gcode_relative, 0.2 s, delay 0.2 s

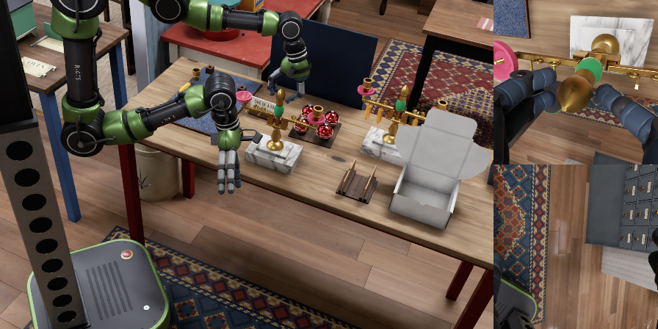R 343 -413 286, -17 -61 -77, -51 -62 60, 126, tips 0 -75 146, 12 74 147, -12 74 147. L 664 -68 262, -19 25 -95, 58 -75 -31, 35, tips 0 27 145, 12 -25 147, -12 -26 146. Base. Camera -79 -1304 1221, 34 67 -66, 91 -42 5

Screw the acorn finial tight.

T2 G91 G1 X-0.3 Y-0.2 Z0.2 A-0.1 B0.2 C-1.9 S8.9
T2 M100 (thumb) 0.0 -10.8 -2.6
T2 M100 (index) 0.0 9.6 -2.6
T2 M100 (middle) 0.0 9.1 -2.4
